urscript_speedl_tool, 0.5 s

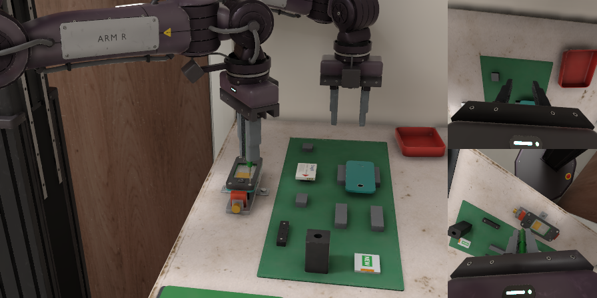R 26 395 834, 0 100 0, -42 0 91, 13. L 224 431 1039, 0 100 0, 98 0 -20, 42. Base. Camera 496, -2 42 91, 100 4 0

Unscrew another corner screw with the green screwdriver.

speedl(in_tool([0.000, 0.001, -0.001, 0.00, -0.01, 2.25]), a=5) # right
rq_move(254) # right
speedl(in_tool([0.000, 0.000, 0.000, 0.00, 0.00, 0.00]), a=5) # left
rq_move(158) # left
set_base([0.000, 0.000, 0.000])
